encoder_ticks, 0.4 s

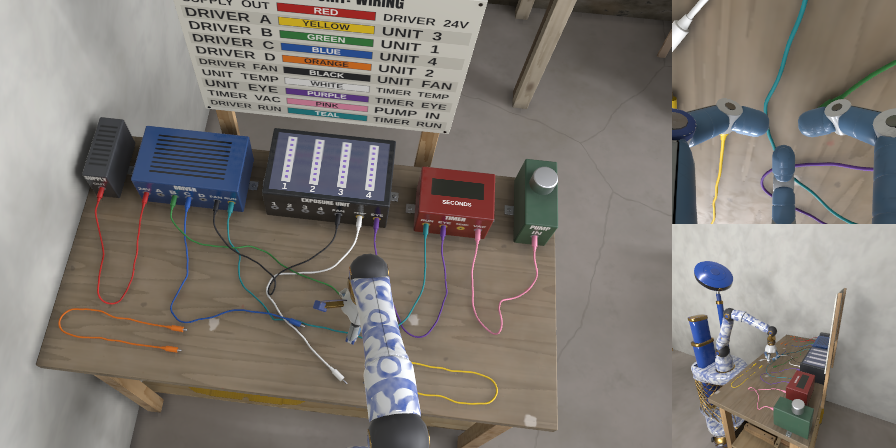R joints -3 15 9 99 -1 70 29, 466 86 52, -8 2 -100, 95 -29 -8, 25, tips 0 -21 132, 18 10 132, -18 10 132. Torso joints 367. Base. Camera 45 97 1478, 41 4 -91, 12 -99 0
2013,2224,2155,3175,2040,2843,2379,25,0,-21,132,18,10,132,-18,10,132,367,0,0,2048

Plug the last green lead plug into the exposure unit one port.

2027,2280,2202,3099,1995,2897,2087,27,0,-21,133,18,10,133,-19,10,133,367,0,0,2048
